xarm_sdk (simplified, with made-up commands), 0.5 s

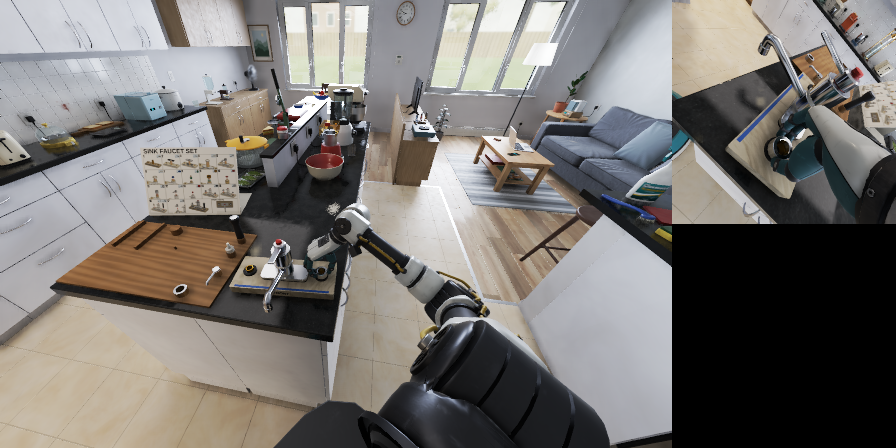R 433 -340 55, -1 0 -100, 58 82 -1, 29, tips 15 24 124, 24 69 125, 5 68 125, -9 40 60, -21 41 54. Base. Head -42 38. Camera 57 -63 624, 58 -52 -63, -67 -74 0
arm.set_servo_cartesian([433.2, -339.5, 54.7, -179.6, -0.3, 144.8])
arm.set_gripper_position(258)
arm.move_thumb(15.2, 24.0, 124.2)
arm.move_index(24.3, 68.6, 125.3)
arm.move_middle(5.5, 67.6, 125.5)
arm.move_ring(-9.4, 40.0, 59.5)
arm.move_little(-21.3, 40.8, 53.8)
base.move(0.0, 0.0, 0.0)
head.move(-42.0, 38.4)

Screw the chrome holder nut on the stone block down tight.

arm.set_servo_cartesian([433.6, -340.9, 55.3, -180.0, 0.2, 87.0])
arm.set_gripper_position(126)
arm.move_thumb(18.7, 54.2, 113.3)
arm.move_index(21.3, 52.7, 120.3)
arm.move_middle(5.3, 52.4, 119.5)
arm.move_ring(-9.9, 40.5, 57.4)
arm.move_little(-21.0, 41.2, 51.9)
base.move(0.0, -0.1, 0.0)
